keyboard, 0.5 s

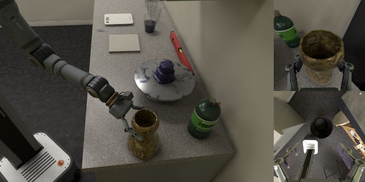R -335 505 4, 0 100 0, -62 0 -79, 106. L 49 606 382, 77 47 -44, -50 0 -87, 82. Camera 735, 2 73 68, 100 -3 0

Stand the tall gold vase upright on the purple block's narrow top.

L> d3 r24 w8 q1 x10
